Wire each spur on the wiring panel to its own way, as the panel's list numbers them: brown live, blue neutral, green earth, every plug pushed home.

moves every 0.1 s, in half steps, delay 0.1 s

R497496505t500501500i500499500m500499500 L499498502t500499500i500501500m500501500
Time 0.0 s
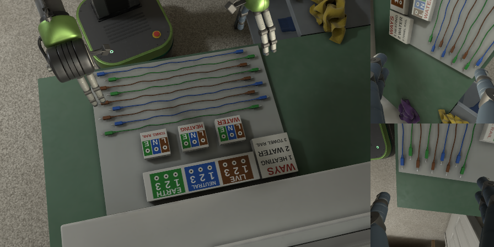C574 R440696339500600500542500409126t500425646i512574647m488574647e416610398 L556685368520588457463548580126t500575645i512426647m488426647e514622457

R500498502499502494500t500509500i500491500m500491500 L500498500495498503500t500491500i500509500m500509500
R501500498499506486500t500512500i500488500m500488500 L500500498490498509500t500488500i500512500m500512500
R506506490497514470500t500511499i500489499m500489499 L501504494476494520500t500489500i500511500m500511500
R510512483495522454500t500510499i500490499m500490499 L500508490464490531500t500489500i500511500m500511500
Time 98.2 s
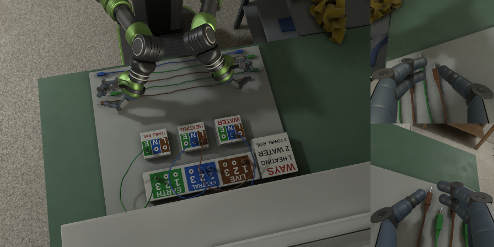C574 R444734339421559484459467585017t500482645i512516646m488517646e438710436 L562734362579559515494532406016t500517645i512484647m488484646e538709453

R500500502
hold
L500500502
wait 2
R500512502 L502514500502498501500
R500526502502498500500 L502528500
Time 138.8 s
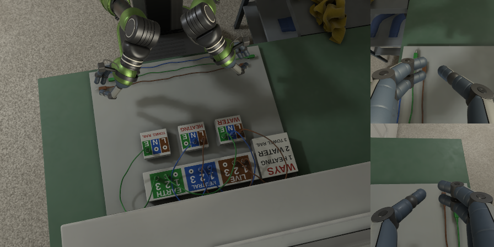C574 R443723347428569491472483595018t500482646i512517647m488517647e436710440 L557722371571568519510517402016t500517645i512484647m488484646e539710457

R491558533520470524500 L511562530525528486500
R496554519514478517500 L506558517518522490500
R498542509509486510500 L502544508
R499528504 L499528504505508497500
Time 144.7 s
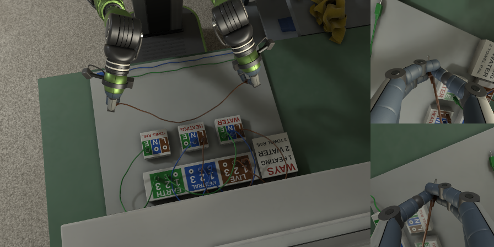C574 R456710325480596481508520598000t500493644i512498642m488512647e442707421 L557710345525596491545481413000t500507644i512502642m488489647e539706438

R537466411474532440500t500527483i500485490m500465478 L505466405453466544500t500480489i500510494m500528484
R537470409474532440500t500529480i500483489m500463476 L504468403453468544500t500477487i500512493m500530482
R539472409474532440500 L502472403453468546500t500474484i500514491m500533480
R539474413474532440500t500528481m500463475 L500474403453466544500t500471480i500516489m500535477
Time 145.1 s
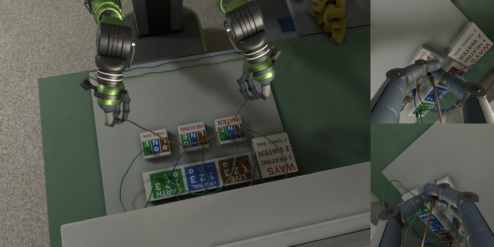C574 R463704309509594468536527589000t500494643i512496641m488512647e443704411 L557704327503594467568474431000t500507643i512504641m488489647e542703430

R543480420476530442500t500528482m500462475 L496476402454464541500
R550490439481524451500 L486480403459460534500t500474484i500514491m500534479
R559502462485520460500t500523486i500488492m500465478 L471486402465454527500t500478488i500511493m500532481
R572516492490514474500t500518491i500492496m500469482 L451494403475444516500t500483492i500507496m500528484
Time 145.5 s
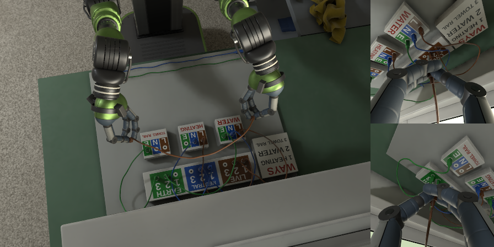C574 R469702297528585455555524580000t500494643i512496641m488512647e443702408 L556701313493585448583476450000t500506643i512505641m488488647e543701426

R584530516t500513495i500496498m500473485 L437500404483438508500t500488495i500503498m500524487
R585540530498504492500t500509497i500499500m500476488 L428506410490436500500t500490496i500501499m500522488
R580546535m500477488 L430514420493440497500i500502499m500522489
R563550531t500512495 L442528437495452497500
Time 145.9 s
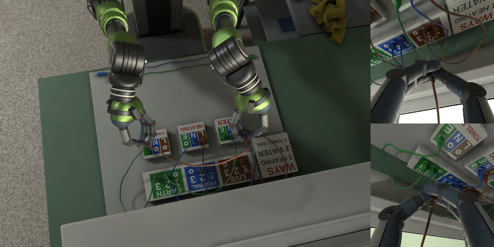C574 R483706297535579450563520575000t500492645i512497642m488511647e446703412 L547701296507579439596478484000t500508644i512503642m488489646e534692411

R547554524501498498500 L460546458495464497500t500488495m500521489
R528558516 L478566476
R514558509 L490580490
R505560505 L497586497
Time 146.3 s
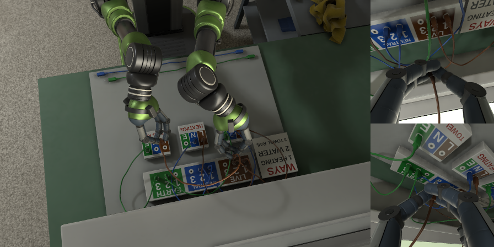C574 R490715301536579451563519576000t500492645i512497642m488511647e447705415 L541709289520577440597477503000t500508645i512503642m488489646e529687405

R503558503 L498588500
R501554504 L499580502
R500544502 L499568504
R499532502 L499548504t500483491m500516494
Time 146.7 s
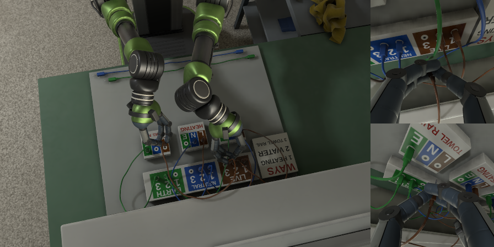C574 R490724301536579451563519576000t500492645i512497642m488511647e446706418 L541723288521577440597477504000t500508645i512503642m488489646e529688406

R500518502 L501530504500500502500
L500514502
R500502502
hold
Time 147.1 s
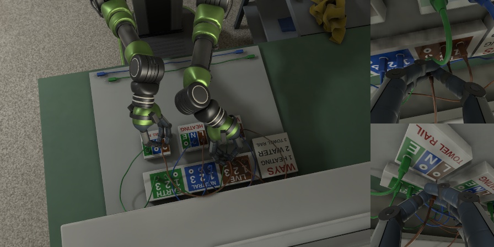C574 R490727301536579451563519576000t500492645i512497642m488511647e445706418 L540728288521577440597477504000t500506644i512502642m488487648e529688406

hold
hold
hold
L500466502
L500436502
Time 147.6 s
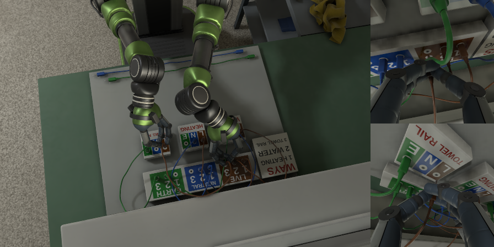C574 R490728301536579451563519576000t500492645i512497642m488511647e445706418 L540728288520577440597477504000t500506644i512502642m488487648e529688406

L498422500
L496428501
L494436501
L494444501
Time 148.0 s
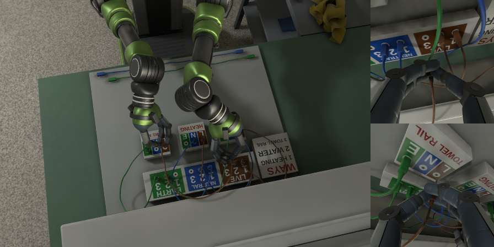C574 R490728301536579451563519576000t500492645i512497642m488511647e445706418 L540717288520577440597478504000t500506644i512502642m488487648e529687405

L496460501
L499476502
hold
hold
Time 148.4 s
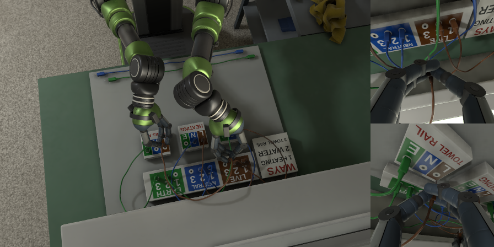C574 R490728301536579451563519576000t500492645i512497642m488511647e445706418 L539711288520577440597477504000t500506644i512502642m488487648e528686405

hold
hold
L490504500
L482512500
L477528499
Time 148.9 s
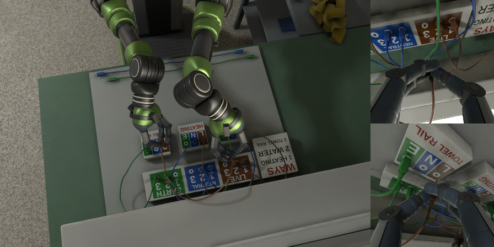C574 R490728301536579451563519576000t500492645i512497642m488511647e445706418 L539711288520577440597478504000t500506644i512502642m488487648e528686405

L479542499
L485556499
L492564500
L503562503
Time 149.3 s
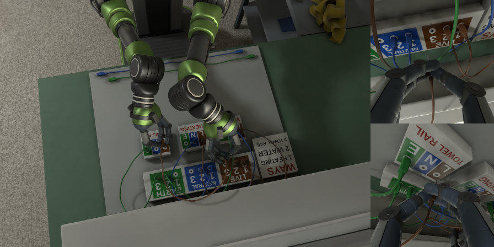C574 R490728301536579451563519576000t500492645i512497642m488511647e445706418 L536718287520577440597477504000t500506644i512502642m488487648e527686405

L512554506
L522536507
L527520508
L524510507
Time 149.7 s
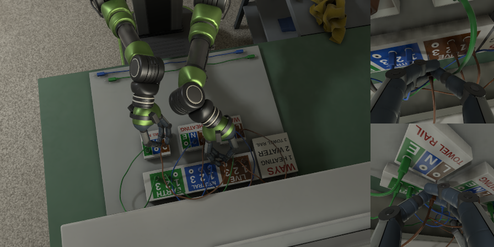C574 R490728301536579451563519576000t500492645i512497642m488511647e445706418 L537726288520577440597477504000t500506644i512502642m488487648e527687405

Rt500511495i500498498m500477487 L519502504
hold
hold
hold
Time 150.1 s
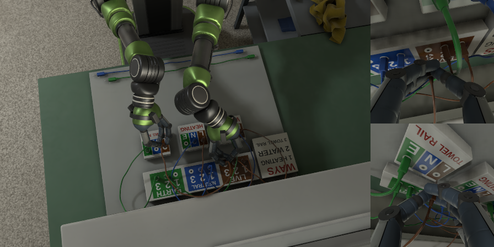C574 R490728301536579451563519576000t500492645i512497642m488510646e445706418 L540727288520577440597478504000t500506644i512502642m488487648e529688406

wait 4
L501498504
hold
hold
hold
R499500502499502502500 L500500502
R499504502497502507500 L500502502
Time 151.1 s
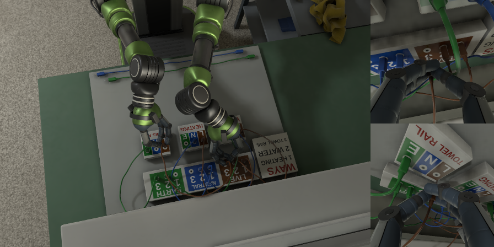C574 R490728301536579451563519576000t500491645i512497642m488510646e445706418 L541727288520577440597477504000t500506644i512502642m488487648e529688406

R499506504498500509500 L500504502
R499506504498500509500 L499506502
R499506502 L499506502
R499504502 L499506502
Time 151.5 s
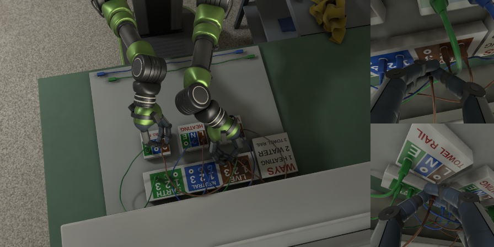C574 R490729301532580450562522575000t500491645i512497642m488510646e446706419 L540728288520577440597477504000t500506644i512502642m488487648e529688406

R499504502 L500504502
hold
L500502502
R500500502
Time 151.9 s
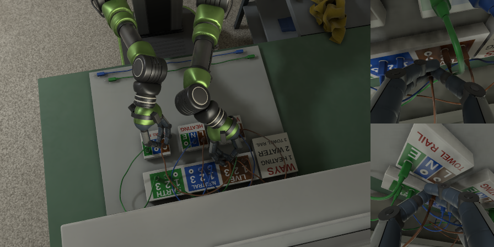C574 R490729301532580450562523575000t500491645i512497642m488510646e446706419 L540729288520577440597477504000t500506644i512502642m488487648e529688406

R500502502 L500502502
R500506502 L500504502
R502508501 L502506501
R504508501 L503506503
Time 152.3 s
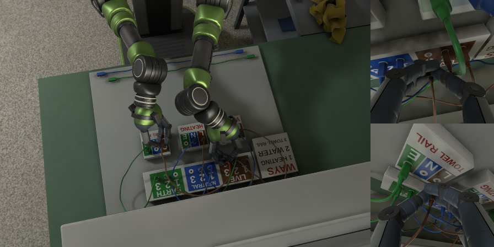C574 R490730301532580450562523575000t500491645i512497642m488510646e446706419 L540730288520577440597477504000t500506644i512502642m488487648e529688406

L503504503
Rt500514494i500496498m500476487
Rt500518491i500493496m500474485 L502502501
Rt500522488i500491494m500471482
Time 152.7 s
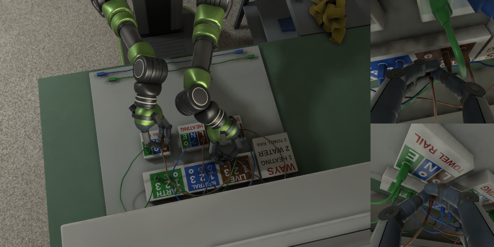C574 R490731301532580449562523575000t500491645i512497641m488510646e446706419 L541730289520577440597478504000t500506644i512502642m488487648e529688406

Rt500525485i500489493m500469480 Lt500484491i500506497m500520491
Rt500528483i500487491m500466477 Lt500480488i500509495m500523489
Rt500530481i500485490m500463475 Lt500475484i500513493m500528486
R502506501i500485490 L502504501t500473481i500515491m500531484
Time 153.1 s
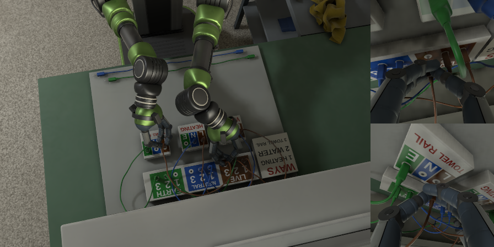C574 R490731301532580449562523575000t500493644i512495640m488510646e446706419 L541731288520577440597478504000t500505643i512503642m488487648e529688406

R502510501 L504510501t500470478i500517489m500533481
R502516501 L505516503t500469477i500517488m500535480
R502522501 L505520503
R502526501 L505526503
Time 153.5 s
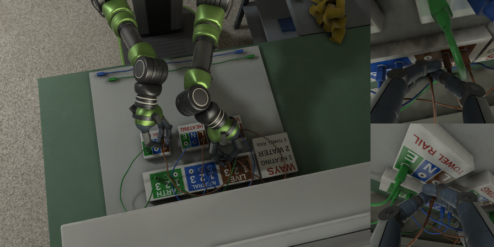C574 R490732301532580449562523575000t500493644i512494640m488510646e446706419 L541732288520577439597478504000t500504642i512505641m488487648e529688406

R500530500 L505528503
R500532500 L505534503
R500534498 L507536503
R500528498 L506532501
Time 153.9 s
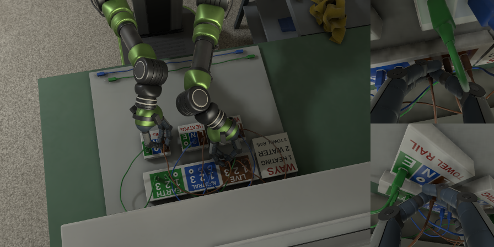C574 R490734301533579448562523575000t500493644i512494640m488510646e446706419 L541734288520576439597478504000t500504642i512505641m488487648e529687406

R498528499t500533475m500468482 L507528503
R498518499 L507518503
R500510500 L505508503
R500508502 L505506503
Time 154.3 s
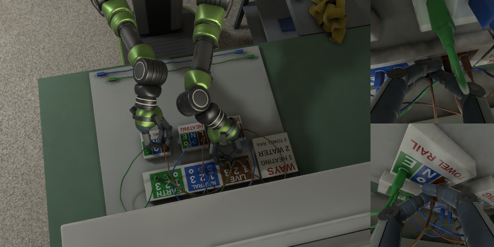C574 R490734301533579448562523575000t500495642i512494640m488512646e446706419 L541734288520576438597478504000t500503641i512505640m488487648e529687406

R500508502t500531478
hold
L505506503
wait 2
R499504502t500517490i500493495m500481492 L500502502t500474482i500513492m500533482
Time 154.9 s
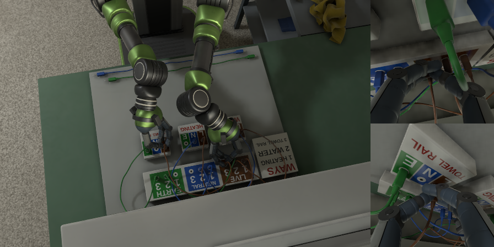C574 R490734301533580449562523575000t500495642i512494640m488512647e446706419 L541734288520577439597478504000t500503641i512505640m488486648e529688406

R499500502t500500499i500499500m500499500 L498498500t500487493i500501499m500521491
R499498502t500499500i500501500m500501500 L496498501t500504502i500487505m500506497
R499498504t500498500i500502500m500502500 L497496503t500511504i500483506m500500499
R499494504t500500499i500503500m500502499 L497494505t500512504i500485505
R498490509t500502499i500501500m500499499 L497490507t500511503i500489503m500500499
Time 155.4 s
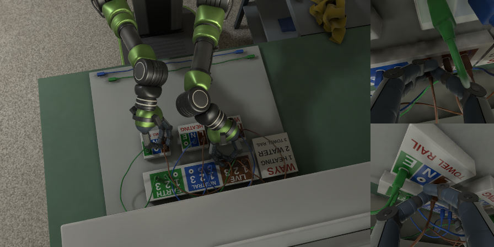C574 R490734301532580450562522575000t500492643i512496640m488515648e446706419 L541734288520577440597478504000t500508643i512496644m488486647e529688406

R496484509t500496501i500512503m500503499 L498486511t500512502i500490502m500497499
R496480511t500493502i500515505 L497480513t500511501i500491501
R495474513t500491503i500517506 L497472515t500510501i500495500m500498500
R491466516501498504500i500511504m500500501 L496462517503502497500t500508501i500499500
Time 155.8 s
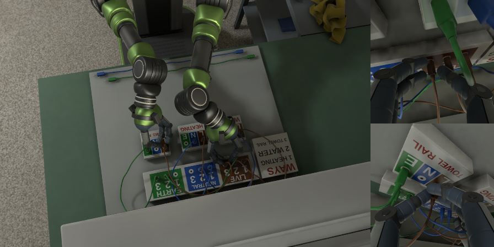C574 R490732302532580450562522575005t500489643i512504642m488517646e445706420 L540732289520577440597477504016t500517645i512484647m488484646e529688407

R490450519502496510500i500506502m500499500 L495446522511506495500i500501500
R487434522506492519500i500503501 L492428527521512491500t500497500
R484420528511486530500i500502501 L494414536534522486500t500494499
R479414536516480542500 L501412549543528482500t500494499
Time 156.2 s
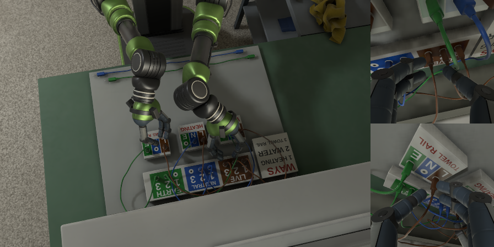C574 R488725304530582451560524576016t500483645i512515646m488517647e445706420 L539725292520580443597475500024t500524646i512483647m488483646e529690409

R472424546519474549500 L511424567551534480500
R464440558522472552500 L521444583554538477500
R458458567523470556500 L529462598556540477500t500499500
R453470572524468558500 L533474607556542475500
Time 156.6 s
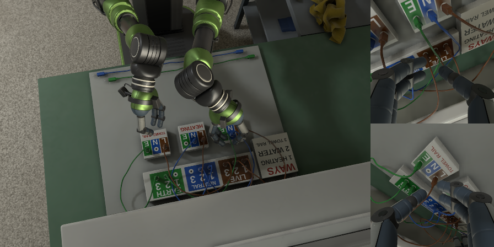C574 R484714311514591462544529585016t500483645i512516647m488517646e448705417 L540713301521589461592468477018t500518645i512483647m488483646e529690410

R450480575524468558500 L536480613556542475500
R448484578524468558500 L537486615556542475500
R448488578526468558500 L537488615556542475500
R448492578526468558500 L537488615556542475500
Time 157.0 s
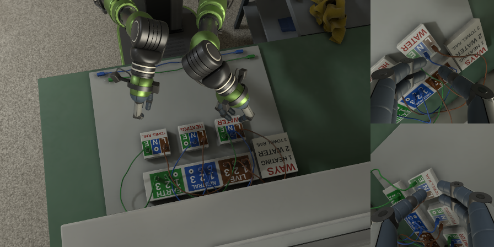C574 R475710324487596475516527595016t500483645i512516647m488517646e448706419 L546710321528595486577469445017t500518645i512483647m488483647e532697418

R447504580526468558500 L537494615554542475500
R447516582526466558500 L537504617553544473500
R445530582527466555500 L536516619551546474500
R444540585529464555500 L536528621551546474500
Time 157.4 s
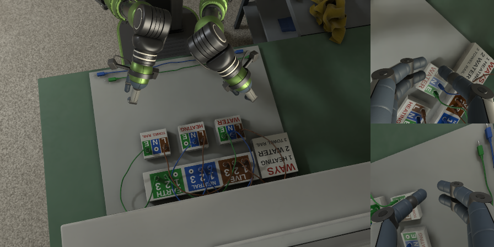C574 R466711336461591484492514599016t500483645i512516647m488517646e445708426 L552709339540591505558479421017t500518645i512483647m488483646e534702428

R444548585529464555500 L537536623549548474500
R444552585529464553500 L537542623549548474500
R445554582529466553500 L537544623549548474500
R448556578526466549500 L537546623548548475500
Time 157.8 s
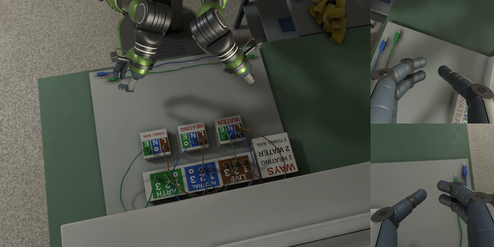C574 R458717348442580487474497596016t500483645i512516647m488517646e440710435 L558714356553583515536493407017t500518645i512483647m488483647e536707440

R457562563522470544500 L536548619546548475500
R468566548521474536500 L534550611544546476500
R480564529515482527500 L527556592540542476500
R490556517513486520500 L520562569534536480500
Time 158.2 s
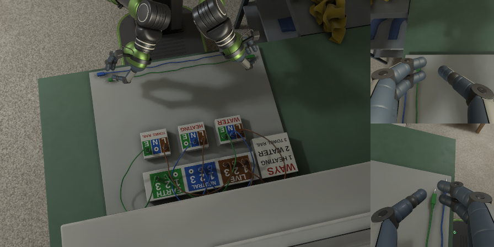C574 R450727359425564485461474588016t500483645i512516647m488517646e431710447 L565722377570569518509517402017t500518645i512483647m488483647e541710465

R496542507 L512562544527528485500
R499526504 L506558525518520490500
R499514502501498504500 L501544512511514493500
L499528506505508497500
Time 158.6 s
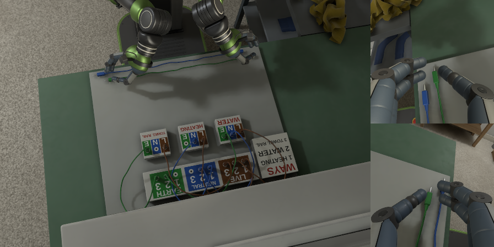C574 R449734360421559484458468585016t500483645i512516647m488517646e430710448 L567731383578560516496531405017t500518645i512483647m488483647e543710474

R500502502500500500500
R500500502
hold
hold
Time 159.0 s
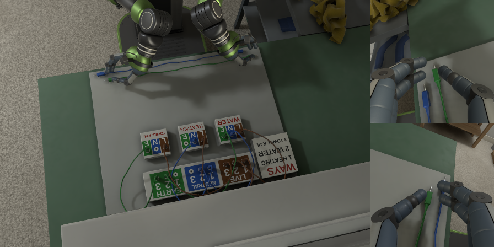C574 R449734360421559484458467585016t500483645i512516647m488517646e430710448 L567734384579559515494532406017t500518645i512483647m488483646e543710475

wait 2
R498512500 L500514500502498500500
R498526500500500502500 L498526499
R498534500 L498534499
R498532500 L498532500500498500500
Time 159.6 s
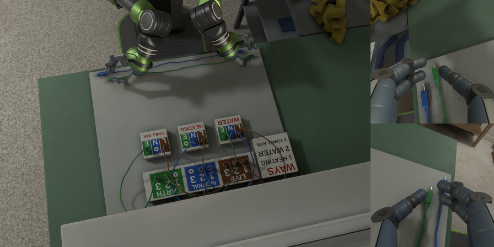C574 R449736360421559484459467585016t500483645i512516647m488517646e430710448 L567736384579559516495533406017t500518645i512483647m488483647e543710474

R500526502 L500526502
R500520502 L500522502
R500514502 L500514502
R499510502 L499510502
